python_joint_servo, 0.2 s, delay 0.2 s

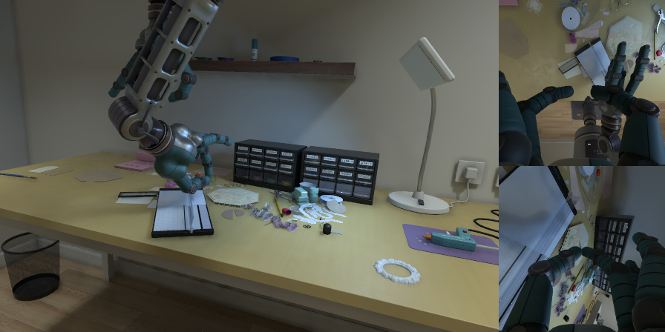R joints 2 70 12 114 25 -69 -33, 801 -49 96, 83 -10 -54, 54 -5 84, 0, tips 0 -15 233, 37 124 232, 0 11 236, -37 124 232. L joints -17 49 -13 76 -12 60 105, 801 104 316, 0 0 -100, 0 -100 0, 35, tips 0 33 208, 37 -164 207, 0 -30 211, -37 -164 207. Torso joints 157. Camera -52 -492 349, 92 32 -22, 34 -94 5
right.servo_j([0.034, 1.214, 0.212, 1.994, 0.441, -1.209, -0.583])
right.gripper.move(0.000)
right.move_thumb(0.000, -0.015, 0.233)
right.move_index(0.037, 0.124, 0.232)
right.move_middle(0.000, 0.011, 0.236)
right.move_ring(-0.037, 0.124, 0.232)
left.servo_j([-0.298, 0.847, -0.221, 1.323, -0.212, 1.042, 1.829])
left.gripper.move(0.035)
left.move_thumb(0.000, 0.033, 0.208)
left.move_index(0.037, -0.164, 0.207)
left.move_middle(0.000, -0.030, 0.211)
left.move_ring(-0.037, -0.164, 0.207)
torso.move(0.157)

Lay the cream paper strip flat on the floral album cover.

right.servo_j([0.051, 1.240, 0.201, 1.868, 0.420, -1.102, -0.618])
right.move_thumb(0.000, -0.005, 0.229)
right.move_middle(0.000, -0.005, 0.229)
left.servo_j([-0.298, 0.846, -0.221, 1.321, -0.211, 1.046, 1.828])
left.move_index(0.037, -0.164, 0.206)
left.move_ring(-0.037, -0.164, 0.206)
torso.move(0.156)
